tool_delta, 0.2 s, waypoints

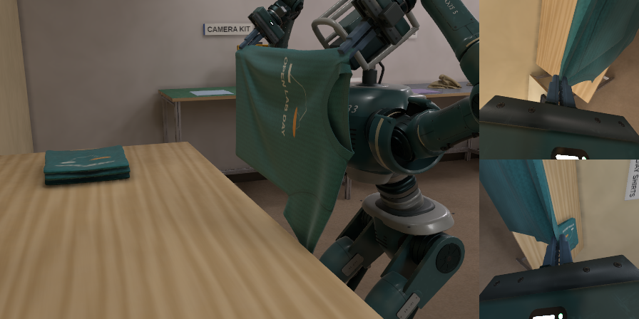R 14 37 1585, -71 66 -23, -63 -75 -21, 4. L 204 32 982, -70 68 -23, 64 74 21, 4. Base. Camera 1269, 0 24 97, 100 1 0

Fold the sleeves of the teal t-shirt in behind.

R500492540508500500498 L499509540491500500497 B500501500
